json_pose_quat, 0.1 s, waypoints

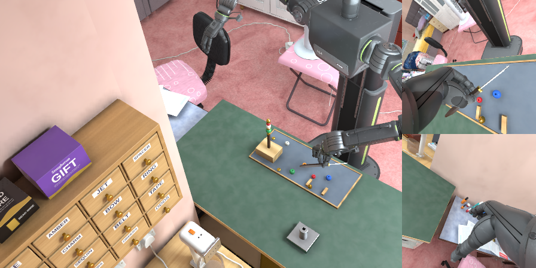R 456 -350 316, 0 0 -100, 100 0 0, 81, tips 13 -10 103, 18 89 104, 3 90 105, -11 90 102, -24 88 86. L 413 284 95, 23 14 -96, 42 88 23, 4, tips 12 -31 104, 21 -47 106, 5 -48 105, -8 -35 47, -18 -35 43. Base. Camera 1162 920 1433, -26 -60 -76, -83 53 -14
{"right": {"position": [0.456, -0.350, 0.316], "rotation": [0.001, -0.707, -0.707, 0.000], "gripper": 0.081, "thumb": [0.013, -0.010, 0.103], "index": [0.018, 0.089, 0.104], "middle": [0.003, 0.090, 0.105], "ring": [-0.011, 0.090, 0.102], "little": [-0.024, 0.088, 0.086]}, "left": {"position": [0.413, 0.284, 0.095], "rotation": [0.098, 0.230, 0.964, 0.096], "gripper": 0.004, "thumb": [0.012, -0.031, 0.104], "index": [0.021, -0.047, 0.106], "middle": [0.005, -0.048, 0.105], "ring": [-0.008, -0.035, 0.047], "little": [-0.018, -0.035, 0.043]}, "base": [0.000, 0.000, 0.000]}

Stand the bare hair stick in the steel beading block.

{"right": {"position": [0.456, -0.351, 0.316], "rotation": [0.001, -0.707, -0.708, 0.000]}, "left": {"position": [0.433, 0.298, 0.113], "rotation": [0.161, 0.057, 0.979, 0.107], "gripper": 0.000, "thumb": [0.015, -0.052, 0.095], "index": [0.018, -0.037, 0.101], "middle": [0.005, -0.038, 0.100], "ring": [-0.008, -0.034, 0.048], "little": [-0.018, -0.034, 0.044]}}
